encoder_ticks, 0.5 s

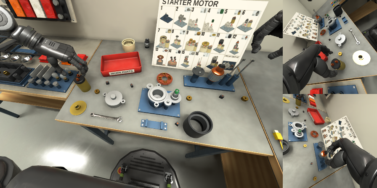R joints 118 68 -79 103 111 -80 -9, 463 -273 1063, 0 0 -100, 65 76 0, 23, tips 15 27 125, 23 66 126, 6 66 126, -10 40 66, -22 39 59. L joints 71 81 -48 103 119 -84 -53, 408 354 934, 0 0 -100, -23 97 0, 66, tips 15 -6 124, 24 -87 125, 7 -87 125, -10 -40 66, -22 -39 60. Torso joints 196. Base. Camera 139 14 1266, 53 12 -84, 17 -98 -3
3387,2817,1150,3216,3313,1141,1941,23,15,27,125,23,66,126,6,66,126,-10,40,66,-22,39,59,2853,2964,1506,3223,3403,1096,1442,66,15,-6,124,24,-87,125,7,-87,125,-10,-40,66,-22,-39,60,196,0,0,2048

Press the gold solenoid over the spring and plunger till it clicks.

3387,2817,1150,3216,3313,1141,1941,23,15,27,125,23,66,126,6,67,126,-10,41,66,-22,39,59,2810,2970,1490,3225,3393,1143,1410,66,15,-6,124,24,-87,125,6,-88,125,-10,-40,67,-21,-39,60,196,0,0,2048
